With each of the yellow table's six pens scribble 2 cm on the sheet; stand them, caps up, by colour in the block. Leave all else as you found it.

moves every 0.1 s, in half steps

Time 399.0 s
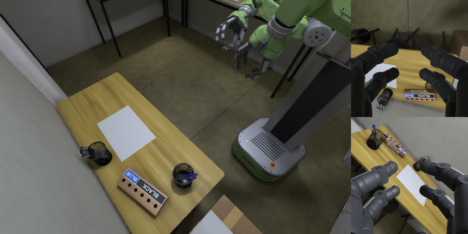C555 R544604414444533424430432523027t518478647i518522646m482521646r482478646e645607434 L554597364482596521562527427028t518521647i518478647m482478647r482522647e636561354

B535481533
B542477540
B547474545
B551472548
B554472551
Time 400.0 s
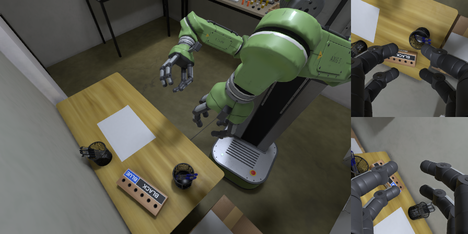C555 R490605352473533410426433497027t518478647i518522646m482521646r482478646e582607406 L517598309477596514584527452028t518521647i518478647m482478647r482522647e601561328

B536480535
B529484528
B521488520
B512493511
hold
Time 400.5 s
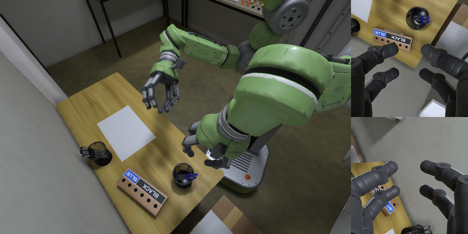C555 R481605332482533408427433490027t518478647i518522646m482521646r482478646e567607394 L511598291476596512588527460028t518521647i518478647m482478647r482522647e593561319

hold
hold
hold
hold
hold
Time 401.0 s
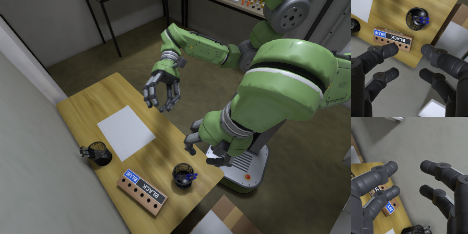C555 R482604333481533407427432490027t518478647i518522646m482521646r482478646e567607394 L512598292476596512588527460028t518521647i518478647m482478647r482522647e592561319

hold
hold
hold
hold
R504500501 L504500501
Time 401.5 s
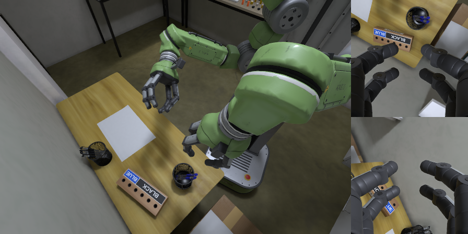C555 R481605332481533408427432490027t518478647i518522646m482521646r482478646e567607394 L512598292476596512588527460028t518521647i518478647m482478647r482522647e592561319

R503506500e497508500 L503506500e499506499
R501516499e497518500 L501516499e499516499
R500526500e497528500 L501526499e499528499
R501532501e499536499 L503534500e500536500
R504540501e500540500 L503540503e500542500
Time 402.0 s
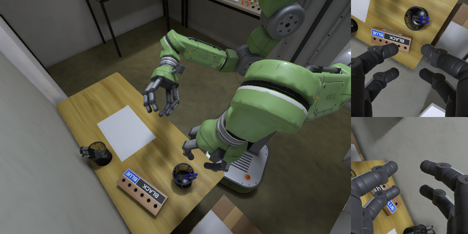C555 R481611332482533408427433490027t518478647i518522646m482521646r482478646e566613394 L512604292476596512588527460028t518521647i518478647m482478647r482522647e592566319

R504548501e503542500 L504548504e500546500
R504548501e501542501 L504548501e500546500
R504544501e500542500 L503544500e500544500
R501540501e500542500 L503540500e499542499
R501540501e497542500 L504540501e500542500
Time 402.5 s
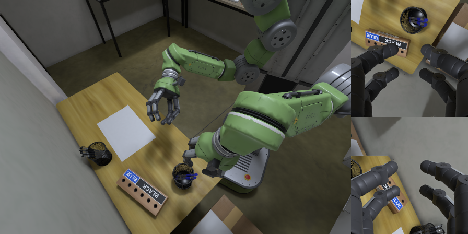C555 R481623332481533408427432490027t518478647i518522646m482521646r482478646e567624394 L512617292476596512588527460028t518521647i518478647m482478647r482522647e592579319

R503540500e500542500 L504540501e500542500
R504538501e500542500 L504538501e499540499
R504538501e500542500 L503538500e499540499
R501540501e497542500 L503540500e499542499
R503540500e497542500 L501540501e499540499
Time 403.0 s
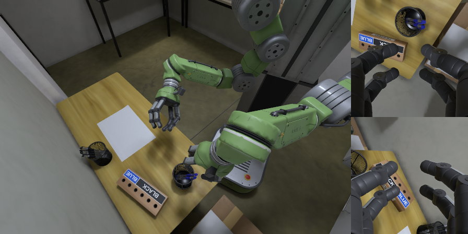C555 R481635332481533408427432490027t518478647i518522646m482521646r482478646e567636394 L512628292476596512588527460028t518521647i518478647m482478647r482522647e592590319

R503540500e500542500 L501540501e500540500
R503540500e500542500 L504540501e500542500
R503540503e500542500 L504540501e500542500
R503540503e499542499 L503540500e499542499
R503538500e497542500 L503538500e499540499
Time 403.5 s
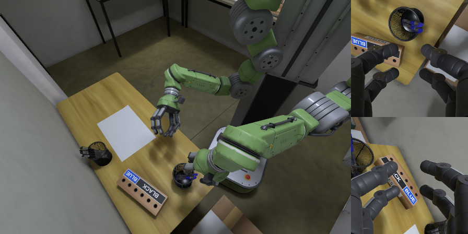C555 R481647332481533408427432490027t518478647i518522646m482521646r482478646e567647394 L512640292476596512588527460028t518521647i518478647m482478647r482522647e592602319

R503538500e497542500 L503540500e500540500
R501538501e500542500 L503540503e500542500
R501540501e500542500 L503540503e500542500
R503540500e500540500 L503538500e499540499
R503538500e500540500 L503538500e499540499
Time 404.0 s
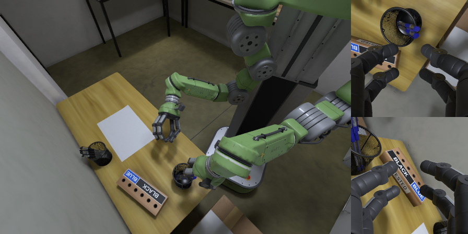C555 R481658332481533408427432490027t518478647i518522646m482521646r482478646e567659394 L512651292476596512588527460028t518521647i518478647m482478647r482522647e592613319

R503532500e497540500 L503534500e499538499
R503524503e496538499 L501524501e499530499
R503514503e497524500 L501512501e499518499
L503504503
hold
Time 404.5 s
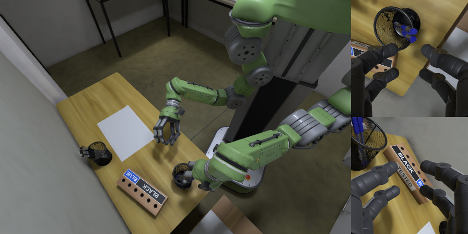C555 R481664332481533408427432490027t518478647i518522646m482521646r482478646e566666394 L512657292476596512588527460028t518521647i518478647m482478647r482522647e592620319

hold
R503500500 L503500500
hold
L503502500
L503508500500498500500
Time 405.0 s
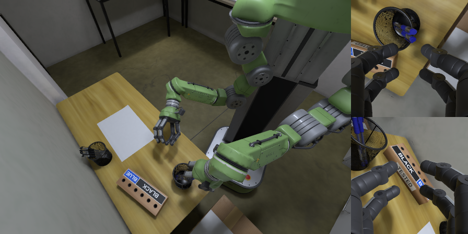C555 R481664332482533408427432490027t518478647i518522646m482521646r482478646e566666394 L512657292476596512588527460028t518521647i518478647m482478647r482522647e592620319

L500520500500496500500
L499534501500492500500
L496546502499492499500
L493550502497492500500
L492544503499492501500t500496500i500504500m500504500r500496500
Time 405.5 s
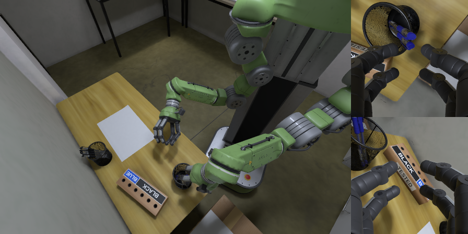C555 R481664332481533408427432490027t518478647i518522646m482521646r482478646e566666394 L510668292476597509591526466027t518521647i518478647m482478647r482522647e592625320

L490534505t500494500i500506500m500506500r500494500
L490524505
L493514505t500494500i500506500m500506500r500494500
L497506503t500494500i500506500m500506500r500494500
Lt500494500i500506500m500506500r500494500
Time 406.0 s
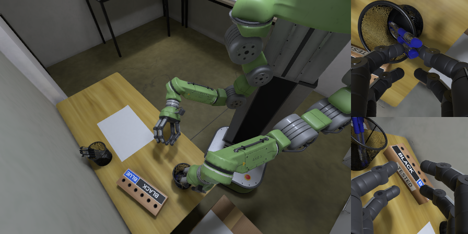C555 R481664332481533408427432490027t518478647i518522646m482521646r482478646e566666394 L508673293475597509591526467011t518512647i518486647m482486647r482514647e591628320

Lt500494500i500506500m500506500r500494500
Lt500500499i500501499m500506499r500494499
Lm500506500r500494500
Lt500496498i500504498m500501499r500499499
Lt500492498i500509498m500505498r500495498
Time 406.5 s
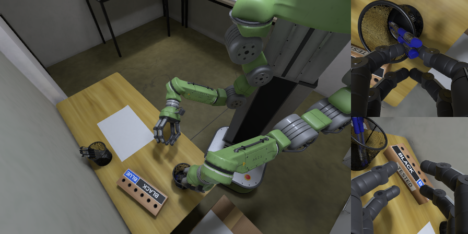C555 R481664332481533408427432490027t518478647i518522646m482521646r482478646e566666394 L508673293475596509591526467009t518512647i518487647m482493647r482507647e591628320

Lt500491498i500510497m500505497r500494497
Lt500493498
hold
Lr500496498
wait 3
L500496503
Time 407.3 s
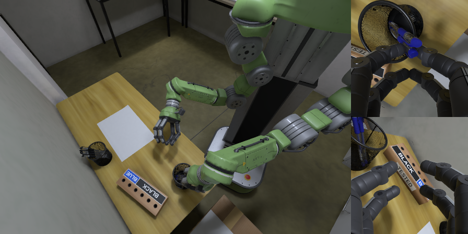C555 R481664332481533408427432490027t518478647i518522646m482521646r482478646e566666394 L508673293475596509591526467007t518510647i518487647m482494646r482506646e591628320

L497490503
L496480504
L496468504
L497452506
L500438506
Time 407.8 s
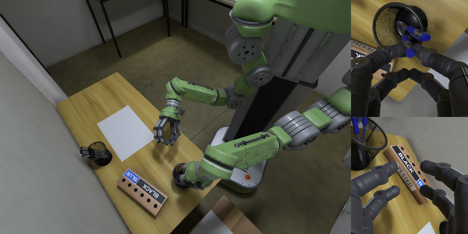C555 R481664332481533408427432490027t518478647i518522646m482521646r482478646e566666394 L506665294475596509591526467007t518510647i518487647m482494646r482506646e590624320

L509428505t500495498i500508497m500503499r500497499
L516424503
L516422503
L512424505502504504500
L494432513503510511500
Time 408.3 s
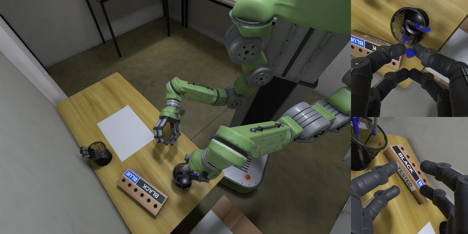C555 R481664332481533408427432490027t518478647i518522646m482521646r482478646e567666394 L508644295473596510589529466007t518510647i518487647m482493646r482507646e590613320

L474446523505516518500
L456474531506522527500
L444504535506524532500
L444536535505524534500
L449556532503522532500
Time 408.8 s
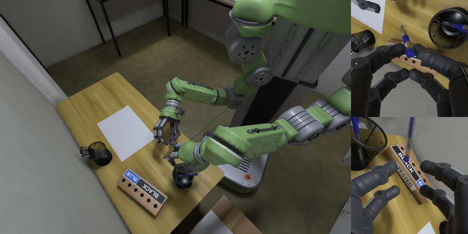C555 R481664332481533408427432490027t518478647i518522646m482521646r482478646e566666394 L494644304453585522570552451007t518510647i518487647m482493646r482506646e589617320

Re500498500 L462566527503516527500e506574505
L470562521502512521500i500509497
L481548515502508515500t500494498m500504498r500496498
L490530508501504511500i500510497
L499514504t500495498i500508497
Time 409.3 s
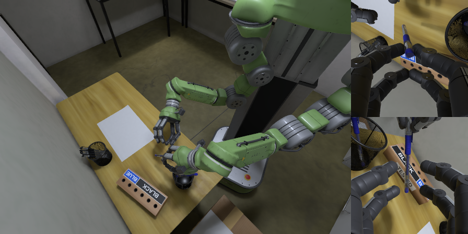C555 R481664332481533408427432490027t518478647i518522646m482521646r482478646e567666394 L487656308443577527558561446006t518509647i518487647m482494646r482506646e590631321

Lt500496498m500503499r500497499
hold
hold
hold
hold
hold
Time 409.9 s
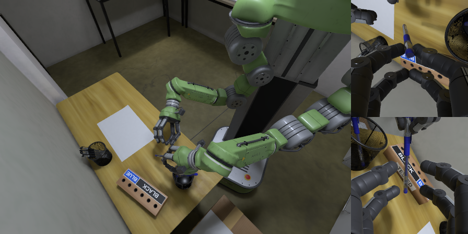C555 R481664332481533408427432490027t518478647i518522646m482521646r482478646e567666394 L487657308442577527557562446007t518510647i518487647m482493646r482507646e590631322

R502500491499500499500t500503500i500497500m500497500r500503500
R503504481497500494500t500504499i500495499m500495499r500506499
R503510467497500492500t500502500i500498500m500498500r500502500
R502512456497500492500t500504499i500495499m500495499r500505499
R502512456497500494500t500509497i500488496m500488496r500511496
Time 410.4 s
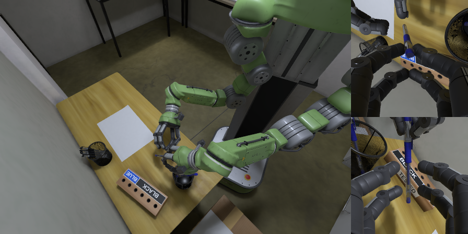C555 R481666325483532407423436492020t518482646i518518646m482518646r482482646e565666395 L487657308442577527557562446007t518510647i518487647m482493646r482507646e590631322

R501510463497500497500t500500501i500500501m500500501r500499500
R500506476499500499500t500497501r500496501
R499502486t500498502i500503503m500503503r500497503
R501500493t500504501i500497501m500497501r500502502
R503500497t500505500i500495500m500495500
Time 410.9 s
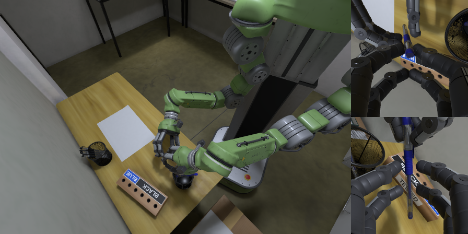C555 R481668319484531406422438492017t518483647i518516647m482516647r482483647e564667396 L487657308442577527557562446007t518510647i518487647m482493646r482507646e590631322

Rt500506500i500494500m500494500r500506500
Rt500506500i500494500m500494500r500506500
R501498501t500501500i500497500m500494500r500506500
Rt500504498i500495498m500495498r500505498
Rt500509496i500486494m500487494r500512494
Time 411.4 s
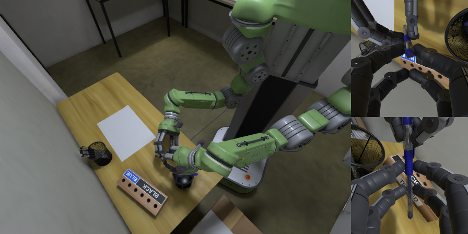C555 R481668319484531406422438492007t518488647i518511648m482511648r482488648e564667396 L487657308442577527557562446007t518510647i518487647m482493646r482507646e590631322

Rt500515493i500479489m500480489r500520489
Rt500516492i500477488m500478488r500522488
Rt500516492r500521489
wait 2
Lt500498499i500504498m500501499r500499499
L503496500t500501500i500501500m500501500r500499500
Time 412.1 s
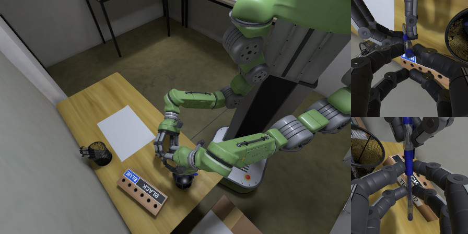C555 R481668319484531406422438492004t518490647i518510647m482509647r482490646e564667396 L487657308442577527557562446007t518510647i518487647m482493646r482507646e590631322

Li500499500m500499500r500501500
L503498500500502500500t500502500i500498500m500498500r500502500
L503498500500504503500t500502500i500498500m500497500r500503500
L501498501500506506500t500503500i500497500m500497500r500503500
L502500504502510507500t500507499i500494499m500491500r500509500
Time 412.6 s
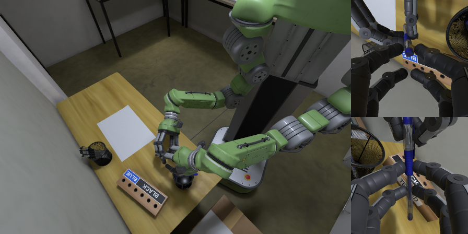C555 R481668319484531406422438492004t518490647i518510647m482509647r482490646e564667396 L487657308442576530554563444014t518514647i518484648m482490646r482510646e590631321

L502500504503514508500i500496499r500509500
L501500501503512508500i500498499m500493500
L501500501502508507500m500496501
hold
L504498501500502503500
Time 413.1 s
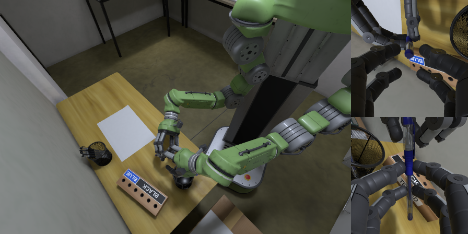C555 R481668319484531406422438492004t518490647i518510647m482509647r482490646e564667396 L487657309440572535546567441022t518519646i518481647m482482647r482518646e591632320

hold
L501498501500500500500
hold
hold
L506502500508490494500
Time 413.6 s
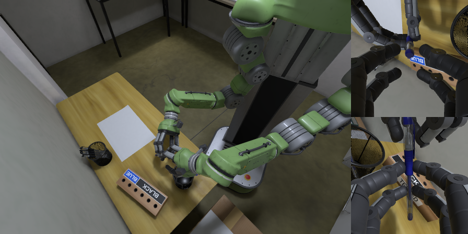C555 R481668319484531406422438492004t518490647i518510647m482509647r482490646e564667396 L486657309440572536546567442022t518519646i518481647m482482647r482518646e591633320

L508502500517482491500t500498501i500503500m500503500r500498501
L508500500511486494500t500496501i500505500m500505500r500496501
L506496500i500505500m500506500r500496500
Lt500494500i500505500m500506500r500494500
Lt500494500i500505500m500506500r500494500
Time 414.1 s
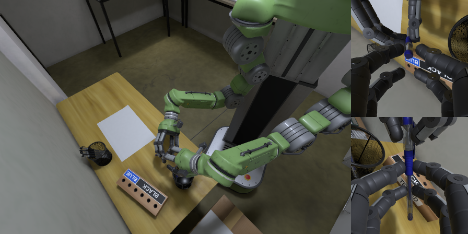C555 R481668319484531406422438492004t518490647i518510647m482509647r482490646e564667396 L487657308440572535553569451012t518514647i518486647m482488647r482513647e592632320

L501498501t500494500i500505500m500506500r500495500
Lt500494500i500501500m500506500r500494500
Lt500499499m500506499r500494499
Lt500500499r500494500
Lt500490495i500516493m500511494r500489494
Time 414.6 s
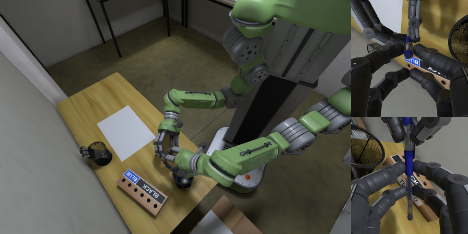C555 R481668319484531406422438492004t518490646i518510647m482509647r482490646e563667396 L487657308440572535553569451009t518511647i518486647m482494647r482507647e592632320

Lt500481491i500527487m500522487r500478487
Lt500475487i500534480m500531480r500471480
Li500533481m500529481
Lt500483492i500525488m500522488r500480489
Lt500490496i500516493m500513494r500488494
Lt500492497i500513495m500510496r500491496
Lt500497499i500505499m500504499r500496499
Lt500499500i500500499m500500499r500499500
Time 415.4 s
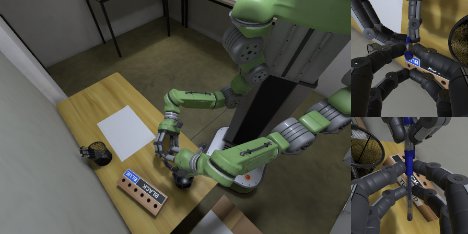C555 R481668319484531406422438492004t518490646i518510647m482509646r482490646e564667396 L487657309440572535553569451006t519510647i518488647m482495646r482506646e592632320

Lt500500499i500499499m500499499r500500499
Lt500501499i500499499m500499499r500501499
Lt500502499i500499500m500498500r500502499
Lt500505499i500495500m500493500r500506500
Lt500508500i500493500m500490501r500509501
Lt500505500i500495500
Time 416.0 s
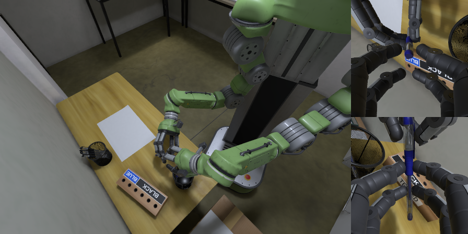C555 R481668319484531406422438492004t518490646i518510647m482509647r482490646e564667396 L487657308440572535553569451020t519517646i518481647m482486646r482514646e592632320

Li500499500r500506501
hold
hold
L503498500506494497500i500501500m500499500
L504498498508490497500t500497500i500503500m500503500r500497500
L501498499506494497500t500495500i500505500m500505500r500495500
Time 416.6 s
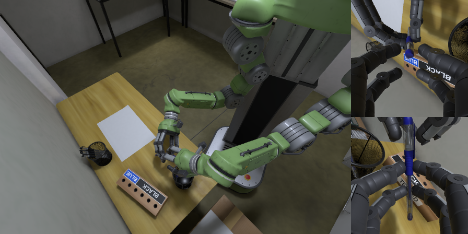C555 R481668319484531406422438492004t518490646i518510647m482509647r482490646e564667396 L487657308440572536556569454020t519518646i518482647m482483647r482518647e592632320

Rt500515493r500520490 Li500505500r500495500
Lt500495500i500505500m500506500r500495500
Lt500495500i500505500m500506500r500495500
Lt500495500i500505500m500506500r500495500
Lt500501500i500501500m500506500r500494500
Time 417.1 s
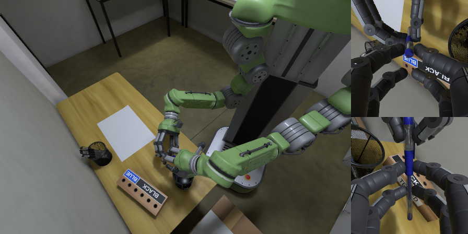C555 R481668319484531406422438492004t518490646i518510647m482509647r482490646e564667396 L487657308440572536557569456008t519511647i518487647m482491647r482510647e591632320

Lr500494499
Lt500493497i500509496m500507497r500493497
Lt500483493i500521490m500518489r500482490
Lt500477488i500531482m500528481r500473482
Lt500477488i500533480m500529480r500471481
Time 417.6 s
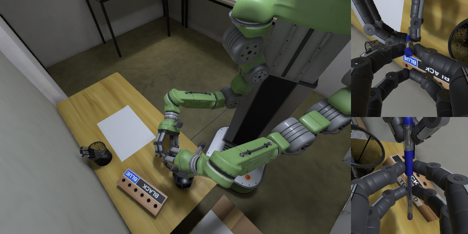C555 R481668319484531406422438492004t518490646i518510647m482509647r482490646e564667396 L487657308440572536557569456005t519510646i518489647m482495646r482506646e591632320

Lm500528481r500472482
Lt500484492i500525487m500521488r500480488
Lt500491496i500516493m500512494r500488494
Lt500493497i500513495m500509496r500491496
Lt500497499i500505499m500503499r500496499
Lt500499500i500500499m500501500r500499500
Lt500500499i500499500m500500499r500501500
Lt500501499i500499499m500499499r500501499
Lt500502499i500498499m500498499r500502499
Lt500505500i500495500m500493500r500507500
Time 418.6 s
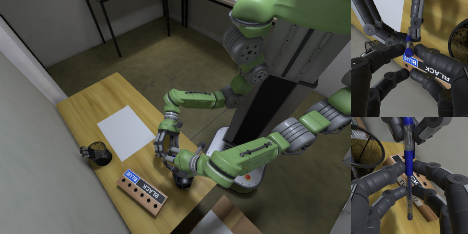C555 R481668319484531406422438492004t518490646i518510647m482509647r482490646e563667396 L487657308440572536557569456010t518512646i518487646m482493646r482508646e591632320

Lt500508500i500493500m500490501r500509501
Lt500505500i500496500
Lt500502500i500499500
Lm500497500r500502500
hold
Lr500501500
hold
